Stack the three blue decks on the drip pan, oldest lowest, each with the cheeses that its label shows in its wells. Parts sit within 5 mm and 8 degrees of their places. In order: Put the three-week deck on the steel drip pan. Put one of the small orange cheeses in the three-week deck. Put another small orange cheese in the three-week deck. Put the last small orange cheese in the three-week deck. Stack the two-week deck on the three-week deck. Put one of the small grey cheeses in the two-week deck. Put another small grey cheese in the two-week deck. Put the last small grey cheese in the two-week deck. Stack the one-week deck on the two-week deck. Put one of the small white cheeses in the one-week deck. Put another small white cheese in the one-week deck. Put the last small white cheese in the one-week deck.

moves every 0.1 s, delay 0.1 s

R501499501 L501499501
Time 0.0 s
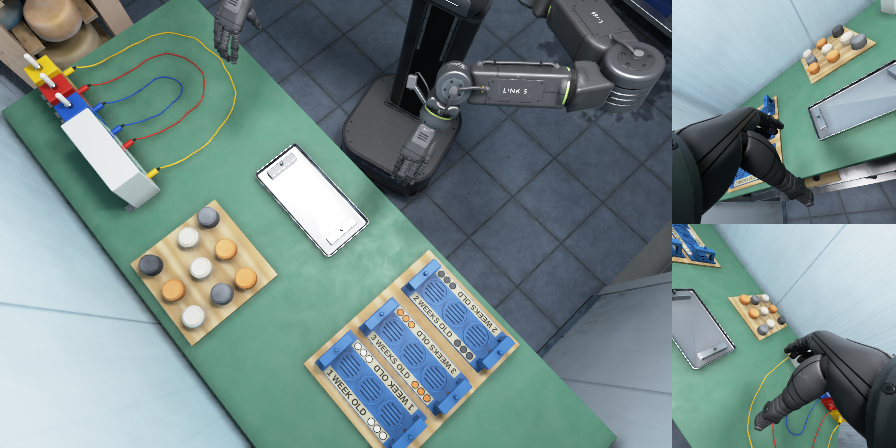C574 R451700404500600500447500415081t513490603i518589604m503590605r489590602l476588586e459639498 L540721344500600500553500585080t513510603i518411604m503410605r489410602l476412586e628665359

B502502498
B507508495
B515516489
B523525483
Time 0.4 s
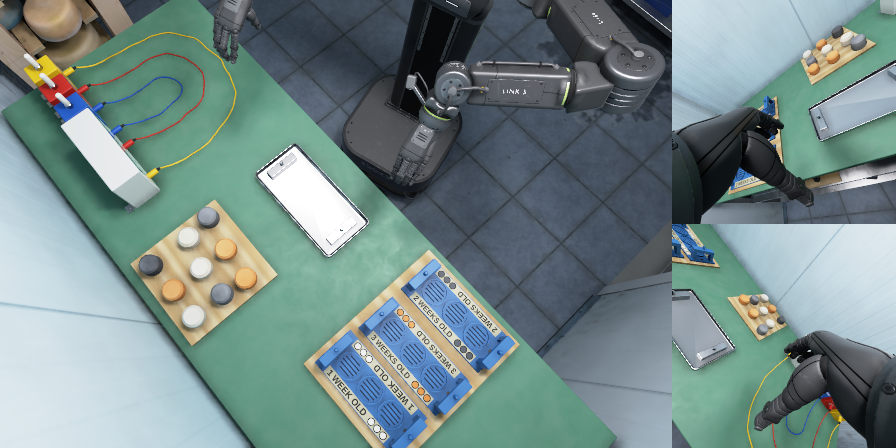C574 R451700403500600500446500416081t513490603i518589604m503590605r489590602l476588586e459639497 L539720343500600500554500584080t513510603i518411604m503410605r489410602l476412586e627665357

B531532478
B537538474
B541543470
B545547467
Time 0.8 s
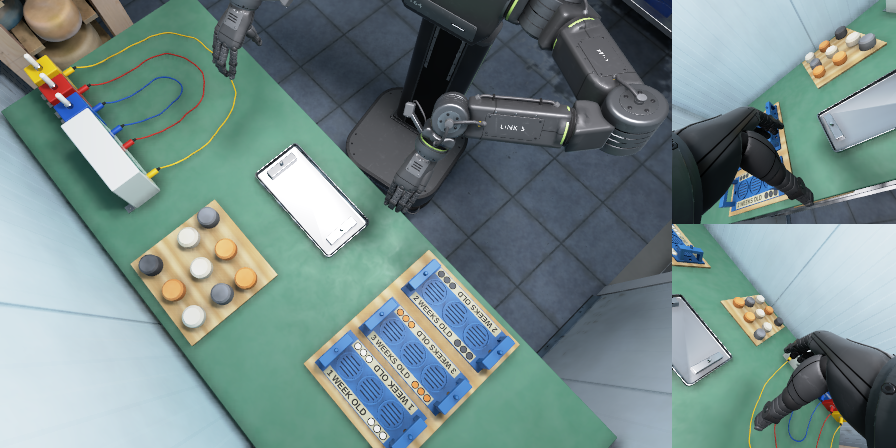C574 R451700392500600500441500419081t513490603i518589604m503590605r489590602l476588586e465639487 L535721326500600500559500581080t513510603i518411604m503410605r489410602l476412586e624665337

B547549466
B549550465
B548550465
B547549466
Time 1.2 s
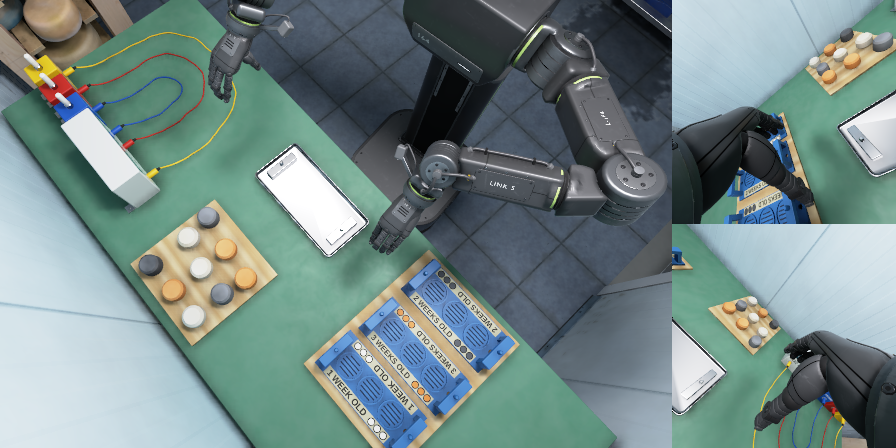C574 R450700377500600500433500426081t513490603i518589604m503590605r489590602l476588586e473639471 L527721303500600500567500574080t513510603i518411604m503410605r489410602l476412586e617665306

B544545469
B540541472
B534535475
B527529479
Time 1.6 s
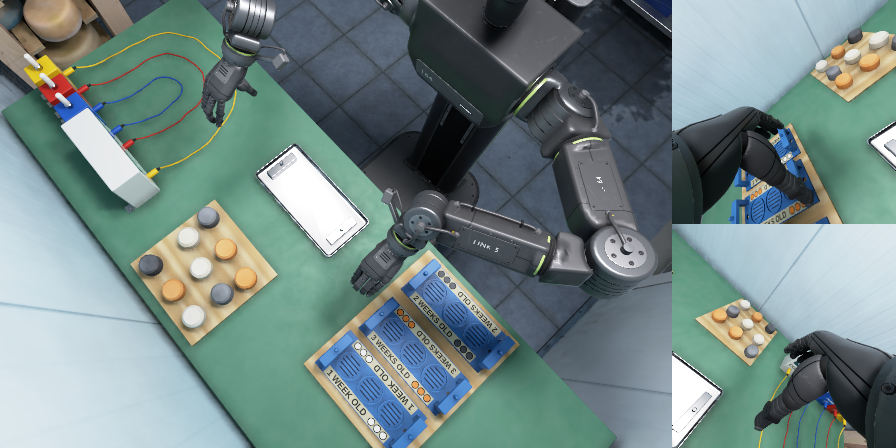C574 R448700363500600500427500432081t513490603i518589604m503590605r489590602l476588586e479639454 L518721282500600500573500568080t513510603i518411604m503410605r489410602l476412586e607665277

B520521485
B512514491
hold
hold
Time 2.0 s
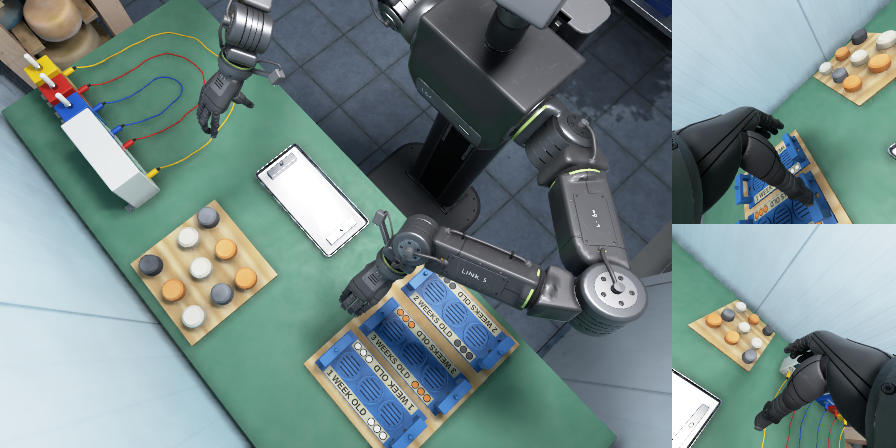C574 R446700357500600500424500435081t513490603i518589604m503590605r489590602l476588586e482640446 L513721274500600500576500565080t513510603i518411604m503410605r489410602l476412586e601665263

hold
hold
hold
L500501498
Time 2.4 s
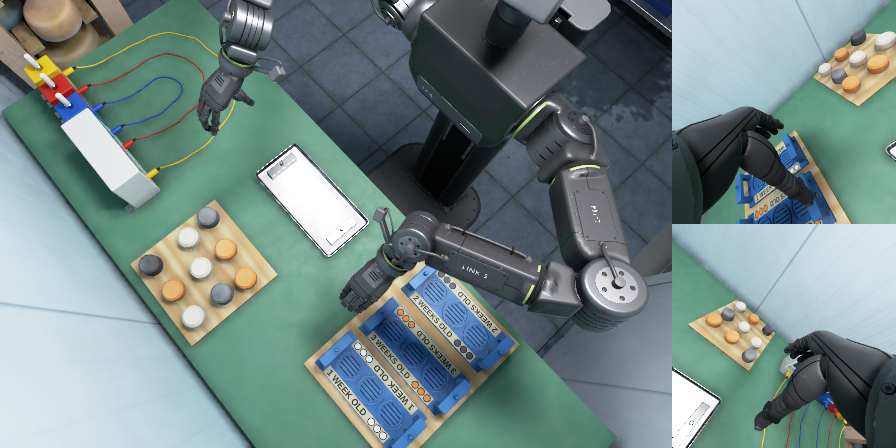C574 R446700359500600500424500435081t513490603i518589604m503590605r489590602l476588586e482639446 L513720276500600500576500565080t513510603i518411604m503410605r489410602l476412586e601665263

hold
hold
hold
hold
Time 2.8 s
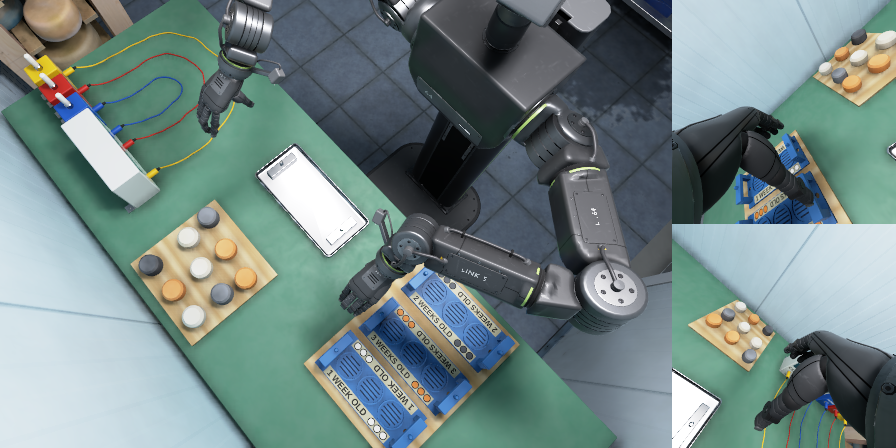C574 R446700358500600500424500435081t513490603i518589604m503590605r489590602l476588586e482639446 L513721275500600500576500565080t513510603i518411604m503410605r489410602l476412586e601665263

hold
hold
Lm500501500
Li498500500m500516499r500509501l500502501
